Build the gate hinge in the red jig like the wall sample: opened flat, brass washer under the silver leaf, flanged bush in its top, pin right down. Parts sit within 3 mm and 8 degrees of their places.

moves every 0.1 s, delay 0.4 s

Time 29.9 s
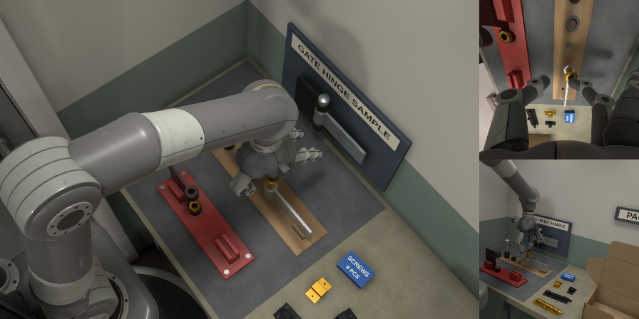C564 R508773373500600500580500560034t500470676i530625657m500528679r470625656e440658319

R500508500
R499509500m500501500
R499511499
R498513499
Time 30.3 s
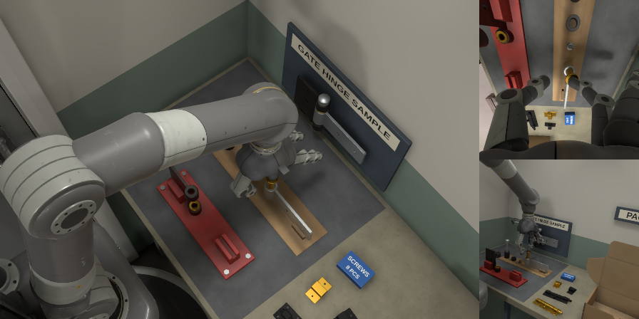C564 R508776374500600500580500560033t500470676i530625657m500527678r470625656e441658320

R498516499
R498517499m500500502
R498519498
R498523498m500507506
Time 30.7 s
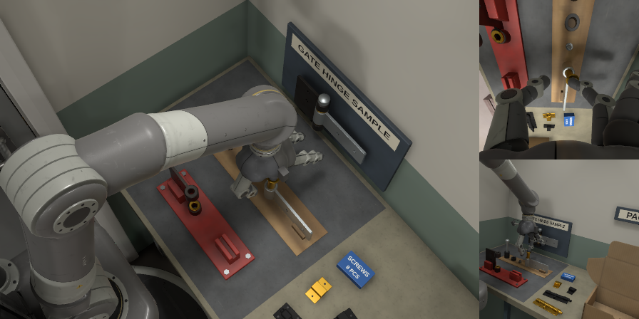C564 R509778374501600501580499561034t500470676i530625657m500528677r470625656e442659321

R497526498m500509508
R496530497m500512509
R495533496m500515511
R494537496m500518512
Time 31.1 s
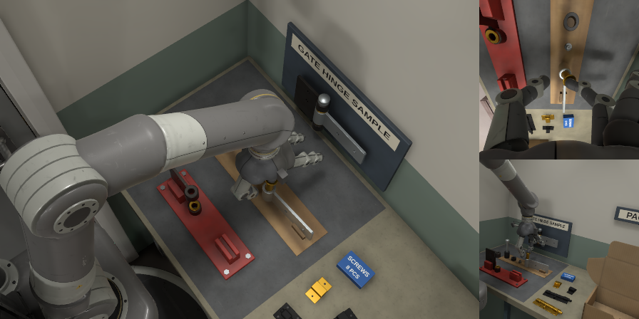C564 R509780374503600502579496561028t500470676i530625657m500521673r470625656e442658321

R502502502500500500500t500499500m500522513
R502501501m500525514
Rm500522508
hold
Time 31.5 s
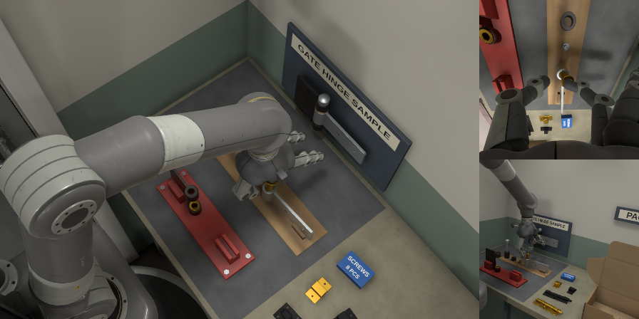C564 R510781375506600504579492561024t500470676i530625657m500518671r470625656e442658320

Rm500512503
Rm500512502
R500508500
R499507500m500510501
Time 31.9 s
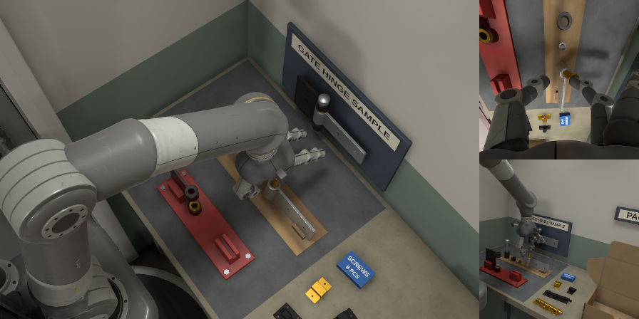C564 R511779375508599506579490560038t500469676i530625657m500531681r470625656e439658319

R499506500
R500504500m500508501
Rm500507501
R500502500m500506500
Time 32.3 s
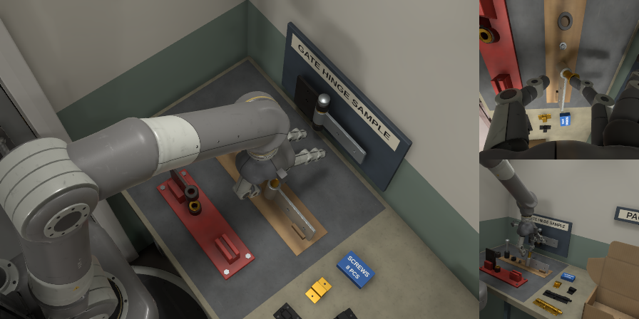C564 R511779375508600505579491561039t500469676i530625657m500532681r470625656e439658319

Rm500505500
R500501500t500501500m500503500
R501497500t500503499i500499501m500493498r500498502
R502491499500500501500t500506498i500496504m500488497r500493506
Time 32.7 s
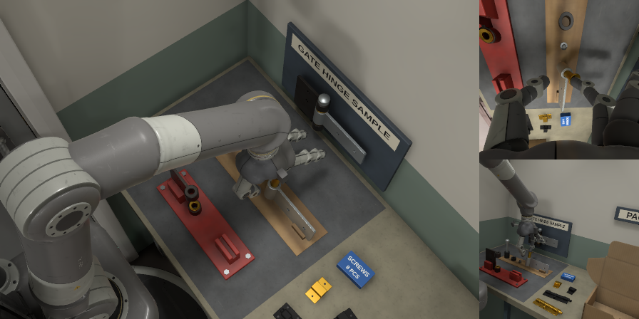C564 R510779375507600505579492561040t500469676i530625657m500533680r470625656e440658319

R503491497504500504500i500492507m500488497r500493506
R504497496508500507500t500505499i500491507m500491498r500493506
R505503495511500509500t500502501i500503497m500500501r500505496
R507506495513500510500t500498501m500503502
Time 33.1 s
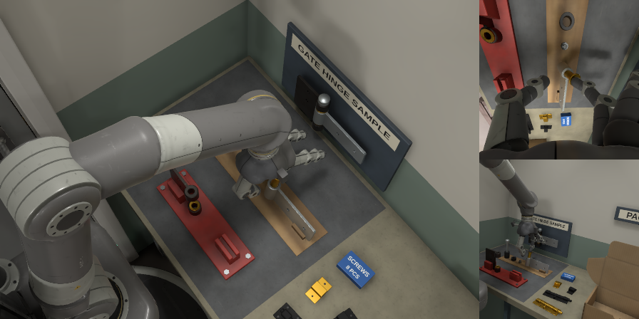C564 R510778375506600504579493561037t500471676i530624657m500531678r470624657e439658319

R508506494514501511500t500501500i500505495m500498500r500504496
R508506494515501511500t500501501i500503497m500498501r500502498
R508506494515500511500t500502500i500501499m500497500
R508507493514500511500t500505499i500497503m500494498r500495504
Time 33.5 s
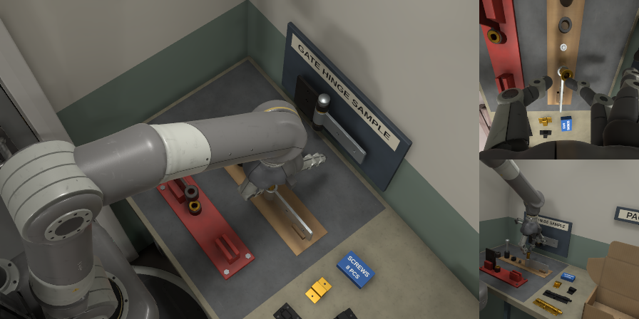C564 R512776373497599514580494560023t500475675i530617663m500522676r470619662e441658318

R508508494514501510500t500501500i500501500m500498500r500501500
R507507494514501510500i500502499m500501501
R507507494514500511500
R508508494514500511500r500502498
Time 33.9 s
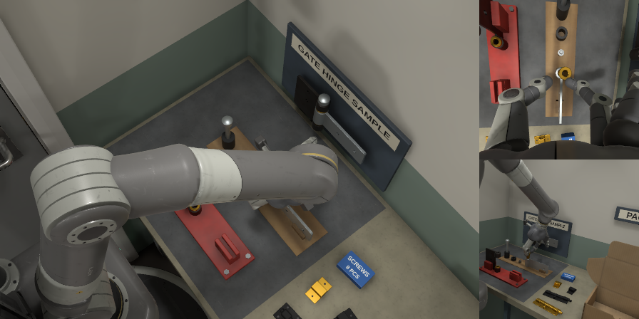C564 R515779371481592535581494558023t500476676i530623658m500522678r470624658e451660318

R507508495514501510500
R506506495513501510500
R505505496511500508500
R504504497508500506500
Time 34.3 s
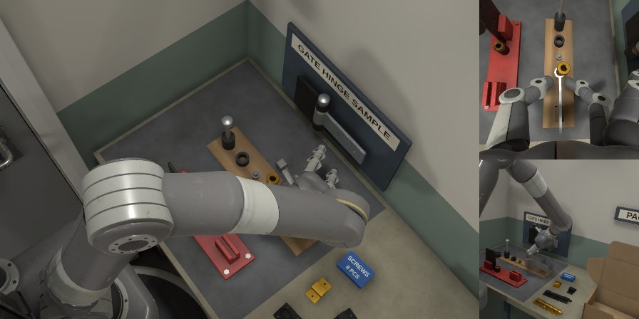C564 R518781369468578553582495557020t500477675i530625657m500520678r470623658e465666316

R501504498504500503500
R501505499
R501505500
R500503500
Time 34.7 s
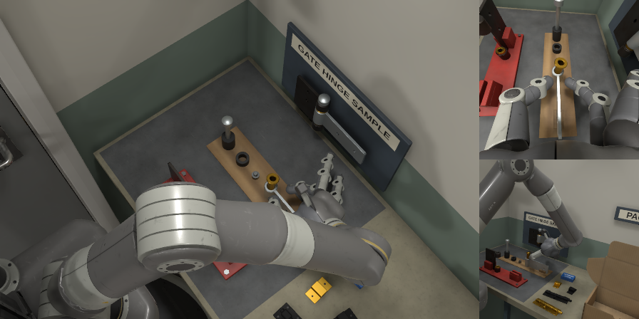C564 R521784367457560568583496556020t500477676i530624658m500521678r470625657e481674310

hold
hold
hold
hold
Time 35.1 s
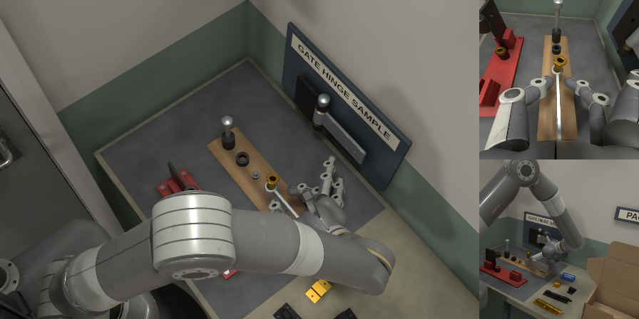C564 R521786367456557569583496556020t500477676i530624658m500521678r470625657e483676310

hold
R500498500498500499500t500504500m500495500
R499495501494500496500
R498491502490499493500t500504500m500495500
R497488504487499491500t500504500m500495500
R498487504486499490500t500504500m500495500
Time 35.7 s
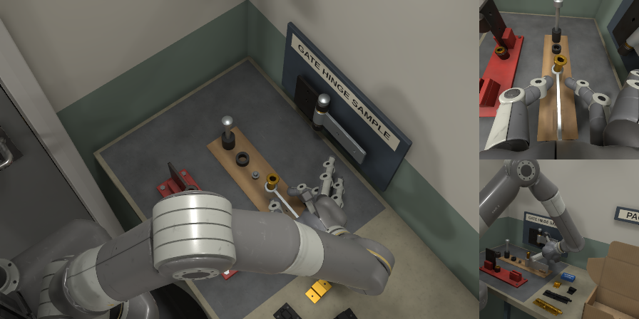C564 R521786367456558569583497555020t500477676i530624658m500521678r470625657e482675310

R497487504485499490500t500504501m500494500
R497489506485499490500t500504501m500494500
R496490507485499490500t500505500m500494500
R495492508485499489500t500506500
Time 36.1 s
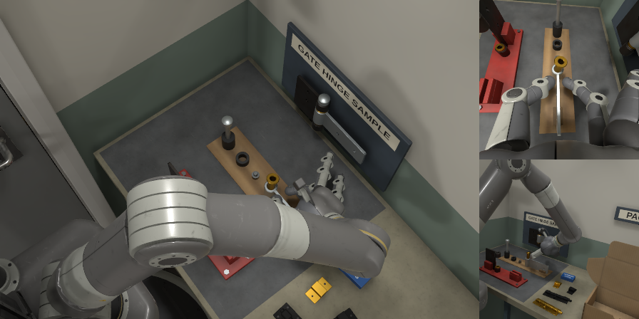C564 R521782368463572558582496557010t500482675i530624658m500515678r470625657e469668315

R494494509485499489500t500502499m500498499
R493496511485500489500t500510496i500499500m500485493r500497503
R493497512486500488500t500506498i500490508m500491496r500493506
R492497512486499489500t500503499i500492507m500495498r500493506
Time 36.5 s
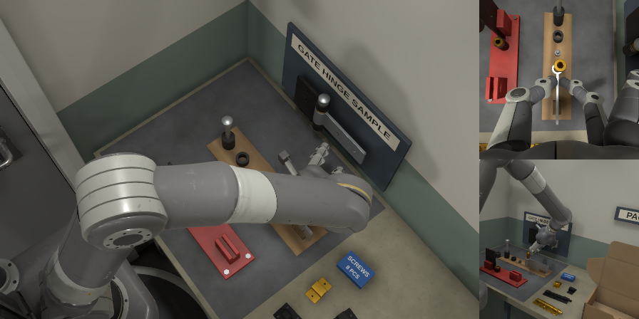C564 R519778370475588540581497558000t500486676i530624658m500508679r470625657e456662318

R492498511487499490500i500497502r500492506
R495499510490500492500r500492506
R496499507493500494500i500503497m500496498r500493505
R498500504495500496500i500505496r500495504
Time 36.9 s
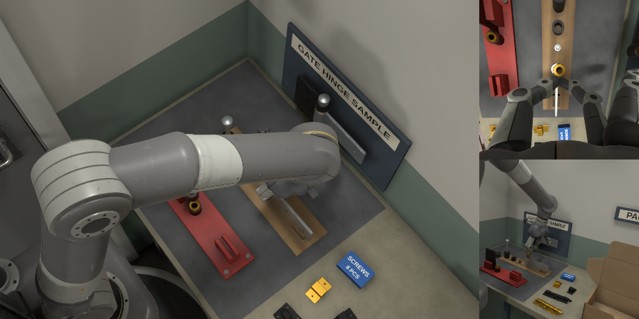C564 R517776374491598519580495560000t500488676i530615665m500507678r470621660e446660320

R498500502497500498500t500502498r500497502
Rr500499501
hold
Rt500502499
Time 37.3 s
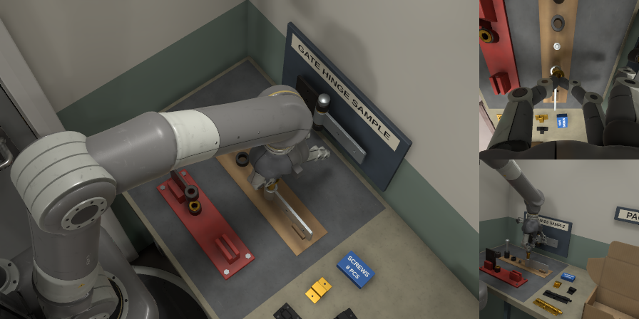C564 R515776378502600505580495560000t500488676i530610669m500508678r470612667e444659322

hold
hold
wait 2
R500503501501500498500
R500506501502500497500
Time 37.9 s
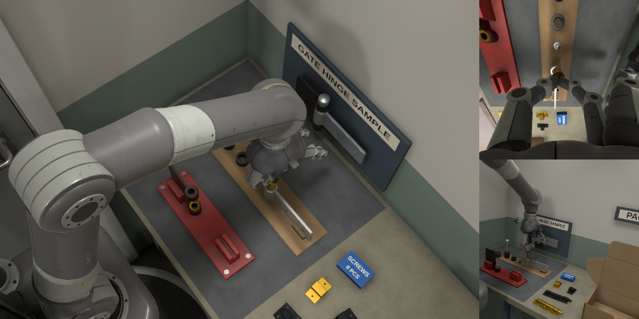C564 R514776378503600504580495560000t500487675i530612668m500507678r470610668e443659322

R500506501501500498500t500502499
R500505500m500497498
R500507500t500513493i500505496m500478488r500501499
R500508500t500525485i500504497m500461473r500499500
R499508499t500531480i500501499m500453462r500496502
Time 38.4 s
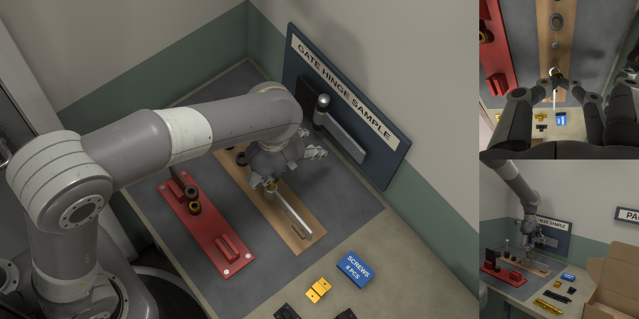C564 R514777378506600505579492560000t500488675i530612668m500507678r470610668e443659322

R499507499t500525485i500495503m500459470r500492505
R498507499t500518489i500491506m500466477r500492505
R498508498t500490503i500510492m500505502r500518487
Rt500491503i500521484m500505503
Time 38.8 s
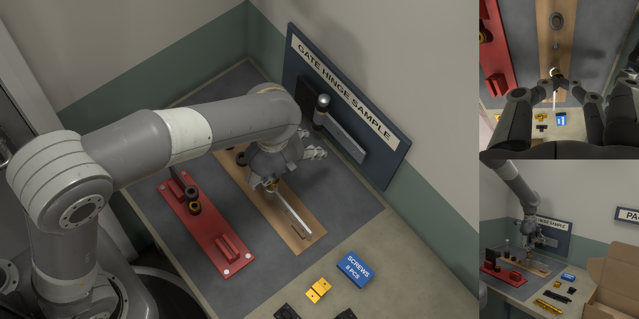C564 R514778378506600505579492560000t500491673i530612667m500507677r470610668e443659322

R499507499t500490503m500506503
Rt500492503m500504503
R499507499500500500500t500493503m500503502
Rt500495503
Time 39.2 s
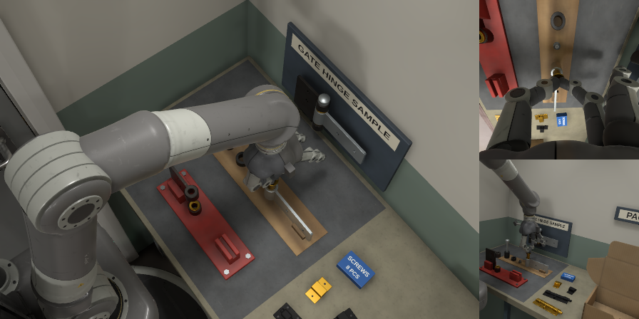C564 R514778378507600505579492560000t500488672i530612668m500507676r470619662e443659322

Rt500497501i500499500m500498499
Rt500511495i500496503m500478487r500497503
Rt500523487i500493506m500462472r500493506
Rt500527485i500492506m500458467r500491508
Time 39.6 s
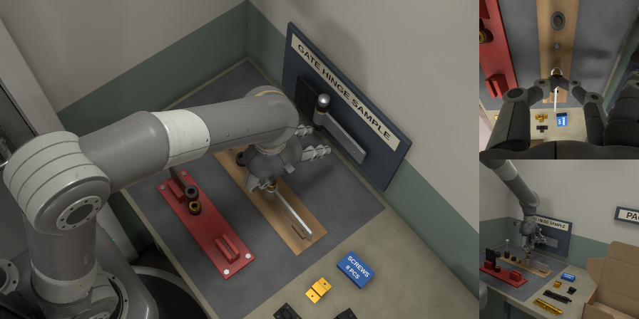C564 R514778377507600505579491560000t500486673i530625657m500506676r470624657e442659322

Ri500492506m500459468r500492506
R500503500i500492506m500459469r500492506
R500499500t500525487i500492505r500493505
R500494499i500493504r500499500
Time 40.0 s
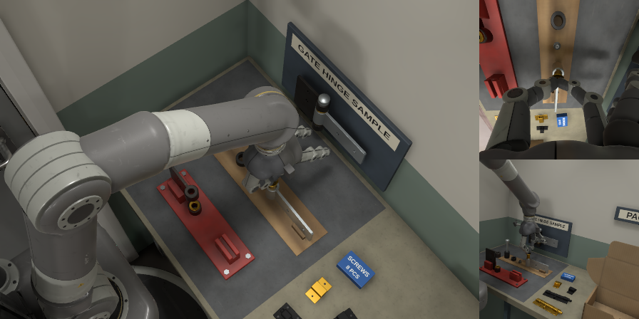C564 R514779377507600505579492560000t500488671i530618662m500504674r470619662e443659322

R499492499499500502500t500518492i500500499m500469480r500505496
R497494498497500505500t500503500i500511493m500493496r500510493
R496497497494500508500t500493504i500516489m500512503r500518486
R495498496492500510500t500492504i500513490m500514503r500515488
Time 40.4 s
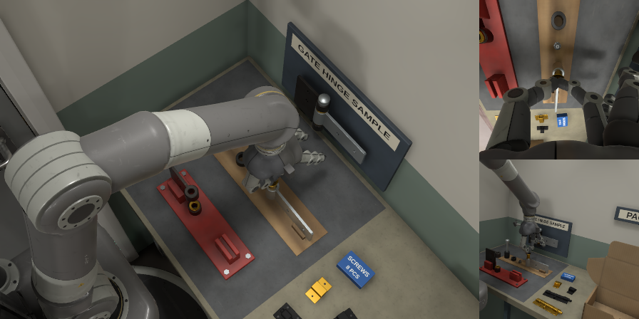C564 R514778377507600505579492560000t500488671i530608669m500504674r470607671e442659321

R496499497493500509500r500509493
R497499497495500506500r500508493
R498499498497500504500r500505496
R498500499r500503497
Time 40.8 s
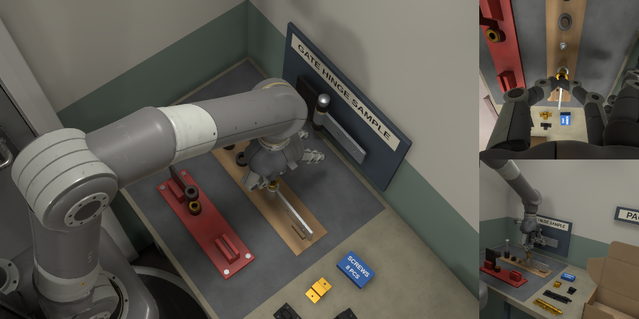C564 R512776376498600499580502561000t500485673i530620661m500509676r470617664e444659323

R500501500499500501500
hold
R500500500
hold
